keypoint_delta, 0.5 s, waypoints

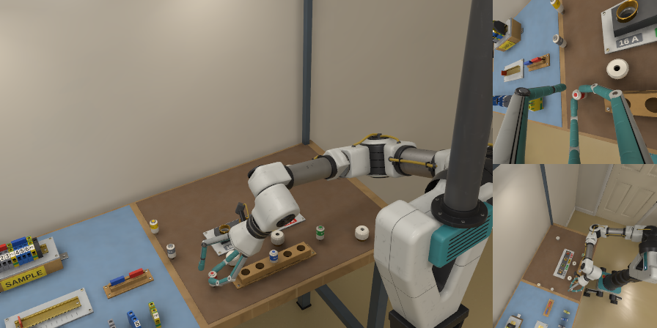R -138 1039 971, -58 81 11, 79 59 -15, 28, tips 0 -27 200, 15 7 201, -16 7 202. Base. Camera 1090, -3 59 81, 100 5 0

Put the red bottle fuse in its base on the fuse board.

R508482512513508497489491502t500500500i495499499m505499499 B500500500
